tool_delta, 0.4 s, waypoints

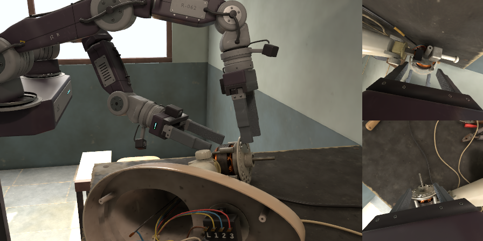R 158 256 715, 19 95 -22, -41 -13 -90, 68. L 75 290 747, 86 26 -43, 41 13 90, 88. Camera 374, 0 30 95, 100 0 0

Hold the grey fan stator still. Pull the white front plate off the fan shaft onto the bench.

R494501556500500500488 L502501530500499500500
